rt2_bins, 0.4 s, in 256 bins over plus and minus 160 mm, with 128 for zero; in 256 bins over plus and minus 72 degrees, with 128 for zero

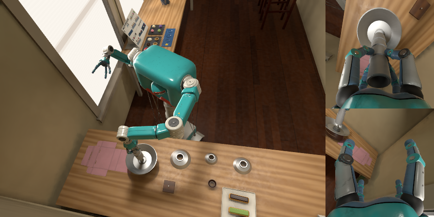R 271 -424 447, 85 51 -17, 51 -86 -2, 126, tips 0 -73 123, 72 0 123, 0 72 123, -72 0 123. L 532 168 313, 0 0 -100, -24 97 0, 35, tips 0 23 122, 25 0 122, 0 -25 122, -23 0 122. Base. Camera 663 758 1456, -34 -46 -82, -65 74 -15

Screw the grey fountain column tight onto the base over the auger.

0 128 128 128 128 128 128 0 128 128 128 128 128 128 128 128 128 128 128 128 129 128 88 128 128 128 215 128 128 128 128 128 128 128 128 127 128 128 128 128 128 128
